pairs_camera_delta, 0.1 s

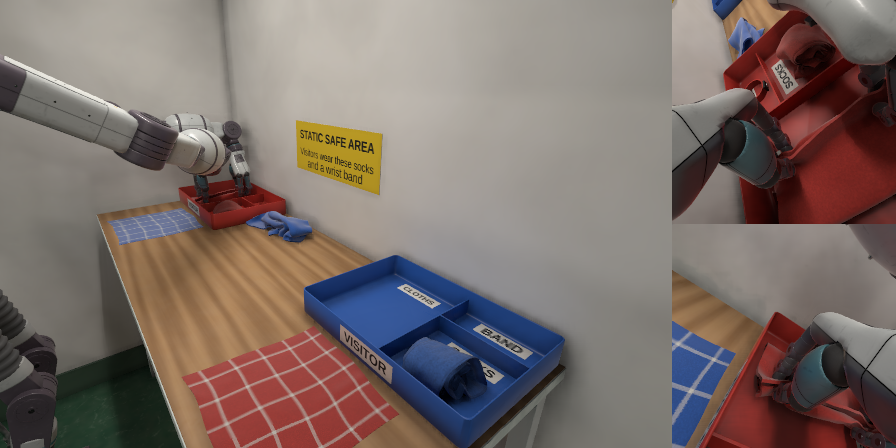R -538 -108 1486, -10 87 48, -58 -45 68, 3, tips 20 42 154, 32 64 155, 6 66 155. L -408 -139 1572, -4 85 52, -59 -44 68, 3, tips 21 -43 154, 30 -68 155, 4 -65 155. Base. Camera 477, 1 -93 -36

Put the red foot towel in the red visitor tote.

R: position x=+2 y=+4 z=+0 rotation rx=-0.4 ry=+0.1 rz=-0.3 grip=-3 thumb thumb_x=+6 thumb_y=+38 thumb_z=-15 index index_x=-3 index_y=-20 index_z=-10 middle middle_x=+1 middle_y=-13 middle_z=-6 | L: position x=+1 y=+4 z=-1 rotation rx=-0.6 ry=+0.6 rz=-0.3 grip=-3 thumb thumb_x=+4 thumb_y=-35 thumb_z=-14 index index_x=-2 index_y=+22 index_z=-10 middle middle_x=+3 middle_y=+11 middle_z=-6 | base forward=+0 left=+0 turn_left=+0.0
